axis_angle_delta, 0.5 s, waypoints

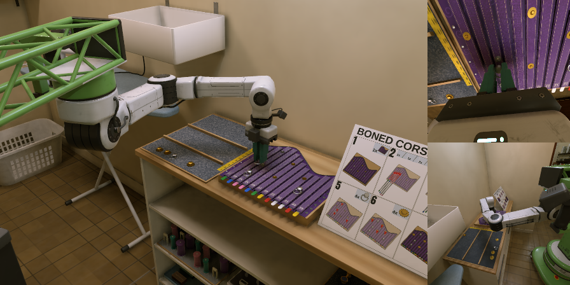R 730 -318 76, 0 0 -100, -39 -92 0, 15. Base. Camera -361 -617 752, 81 34 -48, 38 -93 -3

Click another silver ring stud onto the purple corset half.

position: 1.3 -0.6 -1.9; rotation: 0.41 0.89 0.17 0.2; gripper: 0.0
